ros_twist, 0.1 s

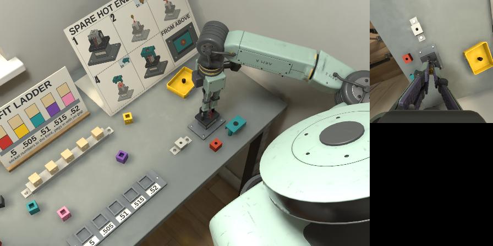R 608 -117 913, 0 0 -100, 98 -21 0, 10. Base. Camera 8 360 1919, 47 -31 -82, -55 -83 0

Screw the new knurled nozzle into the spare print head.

twist: {linear: {x: -0.004, y: 0.002, z: 0.000}, angular: {x: 0.01, y: 0.00, z: -0.04}}
gripper: {position: 0.000}
cmd_vel: {linear: {x: 0.000, y: 0.000}, angular: {z: 0.00}}
